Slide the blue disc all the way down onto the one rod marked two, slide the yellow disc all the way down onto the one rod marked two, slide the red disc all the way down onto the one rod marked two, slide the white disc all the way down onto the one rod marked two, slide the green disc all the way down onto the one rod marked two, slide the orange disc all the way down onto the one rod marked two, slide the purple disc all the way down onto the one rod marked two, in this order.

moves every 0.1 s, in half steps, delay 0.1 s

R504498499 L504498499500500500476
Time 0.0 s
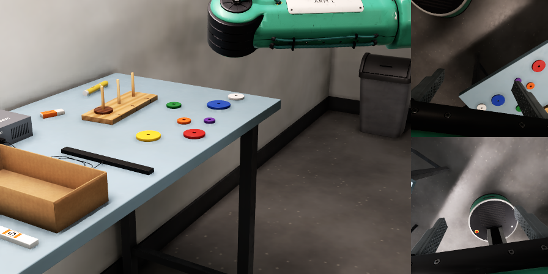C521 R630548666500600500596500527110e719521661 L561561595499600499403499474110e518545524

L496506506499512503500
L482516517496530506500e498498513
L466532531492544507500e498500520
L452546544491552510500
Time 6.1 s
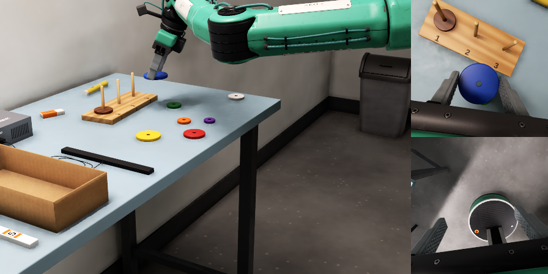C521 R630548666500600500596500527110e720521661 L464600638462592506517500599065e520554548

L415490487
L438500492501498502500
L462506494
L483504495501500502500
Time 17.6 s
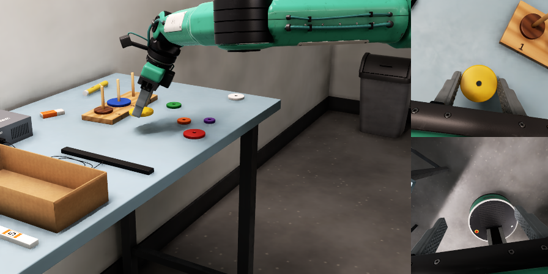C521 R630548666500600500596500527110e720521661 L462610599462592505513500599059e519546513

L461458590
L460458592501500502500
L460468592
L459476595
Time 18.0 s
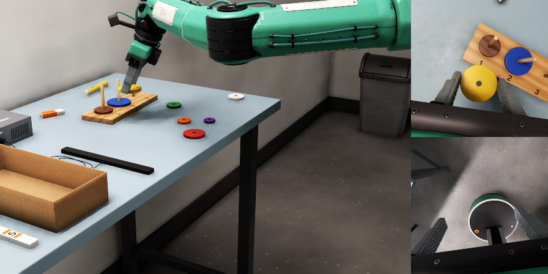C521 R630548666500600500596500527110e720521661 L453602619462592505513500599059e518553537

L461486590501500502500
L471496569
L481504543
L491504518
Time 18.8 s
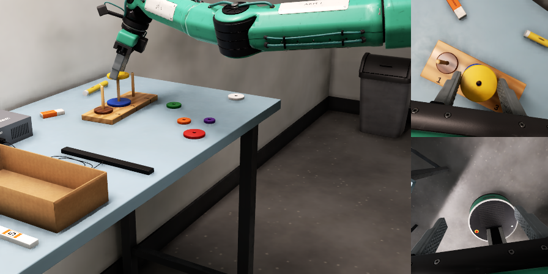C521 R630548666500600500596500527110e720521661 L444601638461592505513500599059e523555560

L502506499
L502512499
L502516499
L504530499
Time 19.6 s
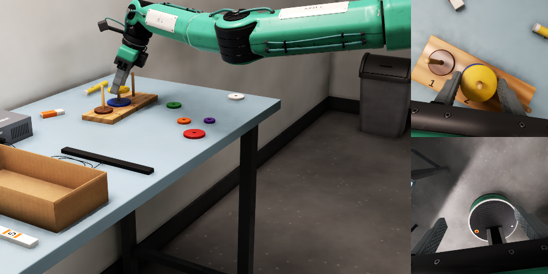C521 R630548666500600500596500527110e720521661 L444614638462592505513500599059e524560562

L504516499
L503504497
hold
hold
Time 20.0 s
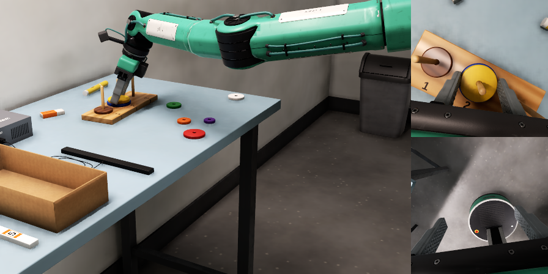C521 R630548666500600500596500527110e720521661 L444618638461592505513500599059e524561562

L503498497500500500515
hold
hold
L504496499
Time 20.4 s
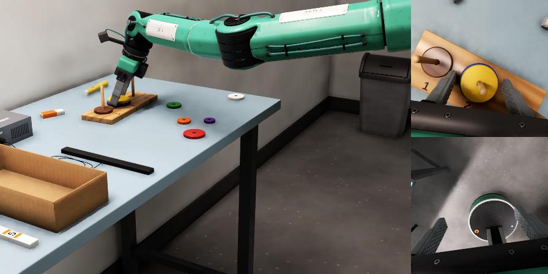C521 R630548666500600500596500527110e720521661 L444618638462592505513500599074e524561562

L506494498
L510480492
L519468481
L541470458
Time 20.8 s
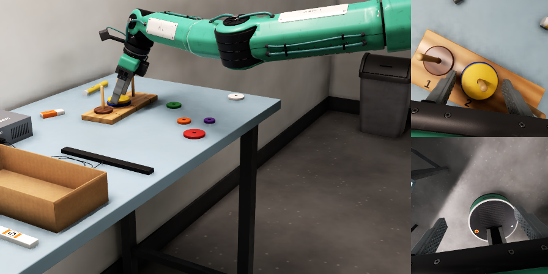C521 R630548666500600500596500527110e720521661 L446615636461592505513500599074e523561557

L563480438e476482394
L574488428
L576492427
L577496429
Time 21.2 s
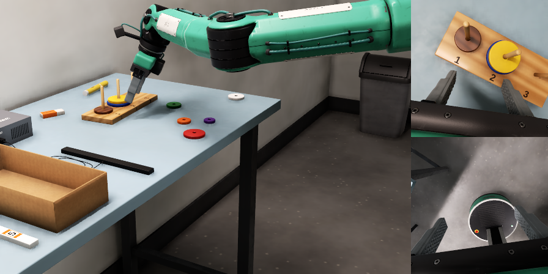C521 R630548666500600500596500527110e720521661 L460612622461592506513500599074e519555533

L578498426
L578498426
L576498427
L576500427
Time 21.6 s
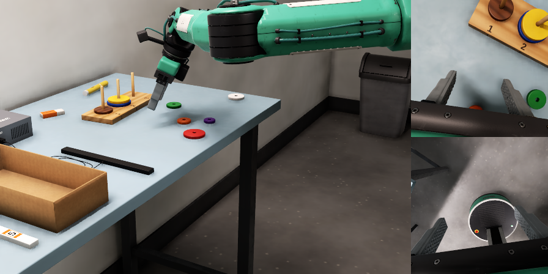C521 R630548666500600500596500527110e720521661 L476613606461592506513500599074e519546513

L577502429
L575504430
L568506434
L552510448
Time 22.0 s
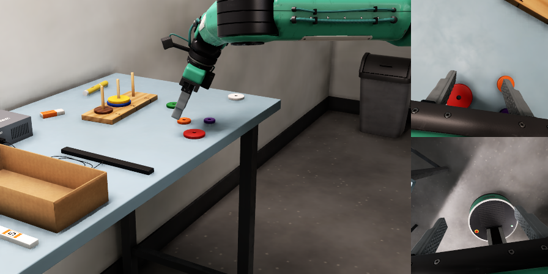C521 R630548666500600500596500527110e720521661 L492614591462592506513499599074e523534499

L535514467498500501500
L518510485
hold
hold
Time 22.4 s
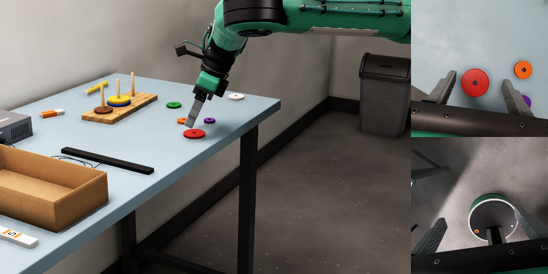C521 R630548666500600500596500527110e719521661 L496616587461592505513500599074e525532497

hold
L506518494
L507538491
L506536494
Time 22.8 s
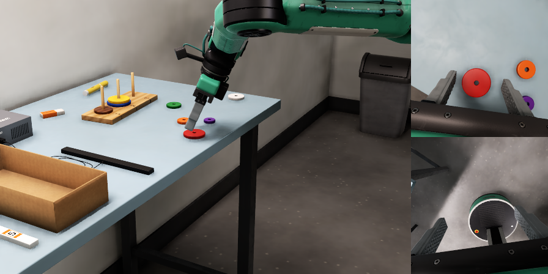C521 R630548666500600500596500527110e720521661 L497621586462592505513500599074e524532498

L503522497
L504510499
hold
hold
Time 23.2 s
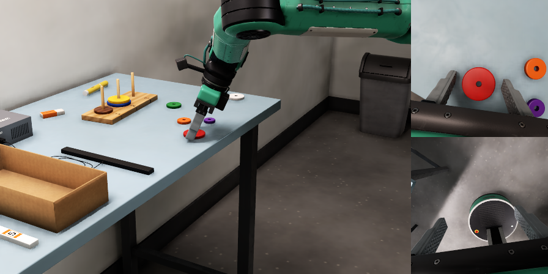C521 R630548666500600500596500527110e720521661 L497624586461592505513500599074e524533499

L502496499
L502496499500500500468
hold
hold
hold
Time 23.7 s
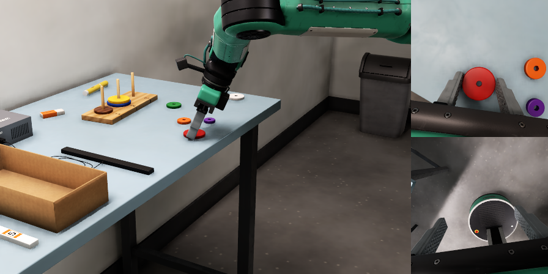C521 R630548666500600500596500527110e720521661 L497624586462592505513500599053e524533499

L500494500
L497478503
L488458513
L465448533
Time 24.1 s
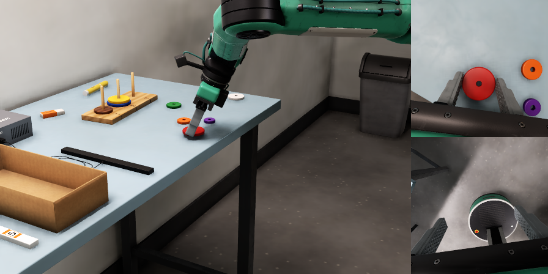C521 R630548666500600500596500527110e720521661 L496619587461592505513500599053e524533498

L443448556
L433454568
L429458571
L429460569
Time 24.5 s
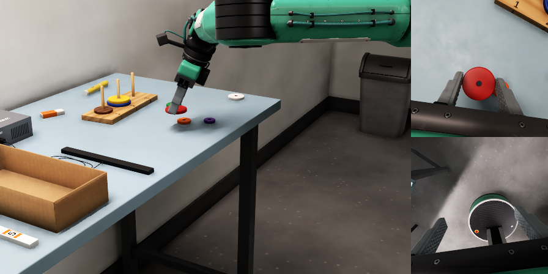C521 R630548666500600500596500527110e719521661 L481610601462592504513501599053e521542508

L429462569503500501500
L427464570e488546589
L426466572501500502500e493542602
L428470574e499534606
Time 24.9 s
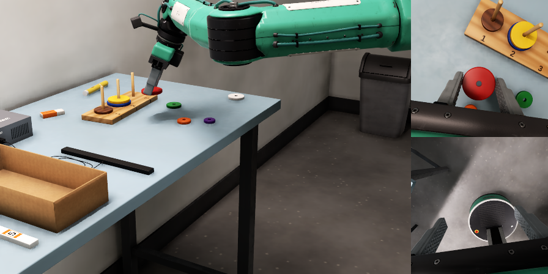C521 R630548666500600500596500527110e720521661 L465602617463593505513500599053e518552526

L428476572
L426480572
L429490569
L446500553
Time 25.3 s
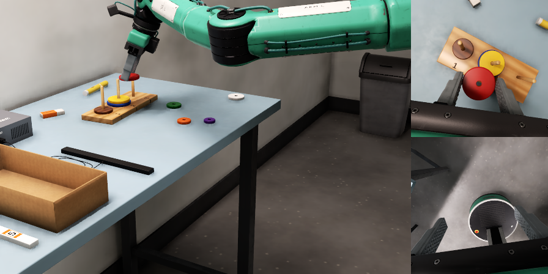C521 R630548666500600500596500527110e720521661 L449599633463593505513500599053e521556551

L465506533
L484502514
L494498502
L501496497
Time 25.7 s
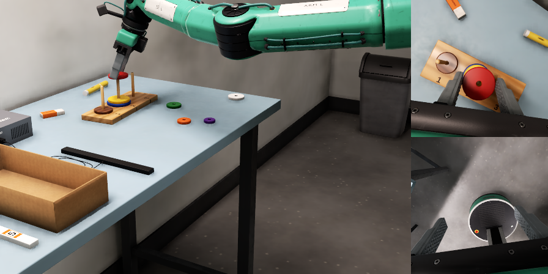C521 R630548666500600500596500527110e720521661 L444600638461592505513500599053e523556561

L504496499500500500500
hold
hold
L502502499
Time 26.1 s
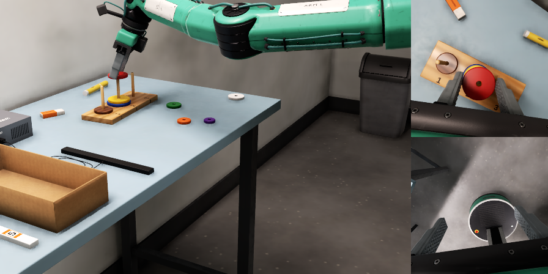C521 R630548666500600500596500527110e720521661 L444600638462592505513500599053e523556561

L502506499
L502512499
L501516497
L503530497
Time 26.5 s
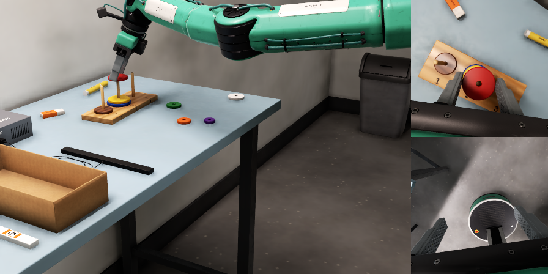C521 R630548666500600500596500527110e720521661 L444602638461592505513500599053e523556562

L502546499
L502546499
L503540497
L505528496
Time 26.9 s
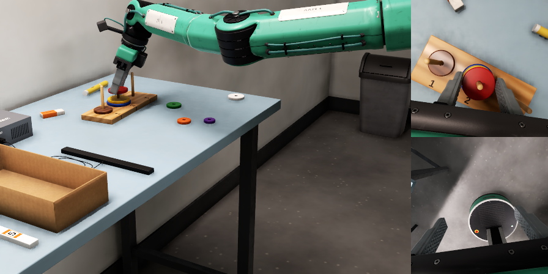C521 R630548666500600500596500527110e720521661 L444613638462592505513500599053e524560562

L505514496
L504504499
hold
hold
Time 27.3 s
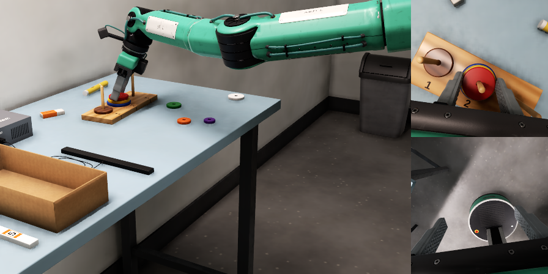C521 R630548666500600500596500527110e720521661 L444615638462592505513500599053e524561562

L504498499500500500515
hold
hold
hold
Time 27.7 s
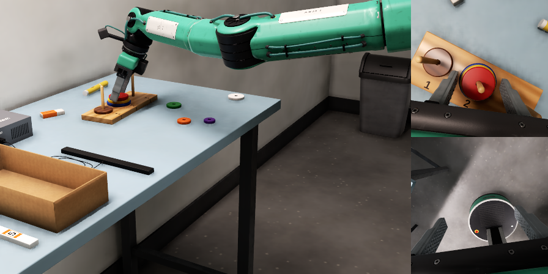C521 R630548666500600500596500527110e720521661 L444616638462592505513500599068e524561563

L503492497
L506476498
L511454501
L530434508
L554424515
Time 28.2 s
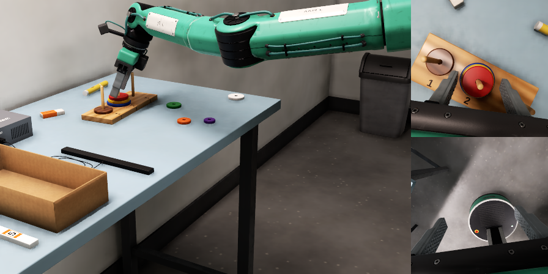C521 R630548666500600500596500527110e720521661 L445610639462592505513500599068e523559560

L575436521e492482482
L590460526
L597484530
L600500531
